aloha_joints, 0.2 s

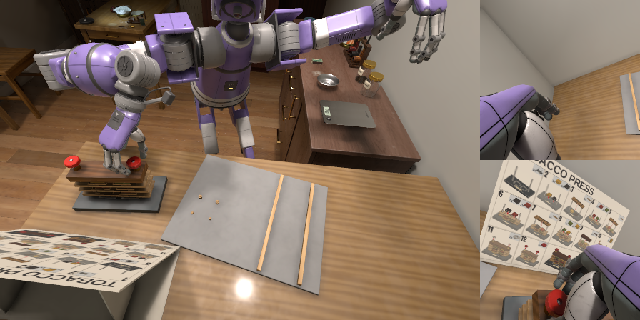R joints 122 84 -70 136 66 -109 94, 409 -359 982, 0 1 -100, 64 -77 -1, 43, tips 15 18 125, 24 76 126, 6 75 125, -10 42 60. L joints 161 67 -71 106 96 -109 40, 419 300 1215, 0 0 -100, -100 0 0, 96, tips 15 12 123, 21 -106 124, 4 -106 125, -13 -107 122. Torso joints 333. Base. Camera 837 -228 1438, -61 22 -76, 29 96 4
[2.809, 1.165, -1.238, 1.850, 1.678, -1.906, 0.705, 1.00, 0.015, 0.012, 0.123, 0.021, -0.106, 0.124, 0.004, -0.106, 0.125, -0.013, -0.107, 0.122, 2.121, 1.458, -1.218, 2.377, 1.153, -1.898, 1.638, 0.45, 0.015, 0.018, 0.125, 0.024, 0.076, 0.126, 0.006, 0.075, 0.125, -0.010, 0.042, 0.060, 0.333, 0.000, 0.000, 0.000]

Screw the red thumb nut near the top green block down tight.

[2.809, 1.164, -1.238, 1.850, 1.678, -1.906, 0.706, 1.00, 0.015, 0.012, 0.123, 0.021, -0.106, 0.124, 0.004, -0.106, 0.125, -0.013, -0.107, 0.122, 2.121, 1.459, -1.217, 2.376, 1.153, -1.898, 1.637, 0.46, 0.015, 0.017, 0.125, 0.024, 0.077, 0.126, 0.006, 0.076, 0.125, -0.010, 0.040, 0.065, 0.333, 0.000, 0.000, 0.000]
